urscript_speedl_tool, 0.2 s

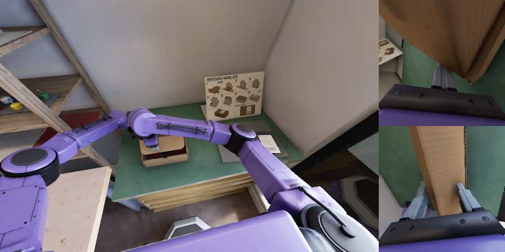R -161 494 341, -6 95 30, 18 31 -93, 66. L -206 598 446, 72 70 3, -68 70 -22, 0. Base. Head -11 49. Camera 664, 0 75 66, 100 0 0

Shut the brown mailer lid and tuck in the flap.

speedl(in_tool([-0.002, 0.023, 0.075, 0.09, 0.02, -0.01]), a=5) # right
rq_move(90) # right
speedl(in_tool([0.000, 0.000, 0.000, 0.00, 0.00, 0.00]), a=5) # left
rq_move(254) # left
set_base([0.000, 0.000, 0.00])
set_head([0.00, 0.00])
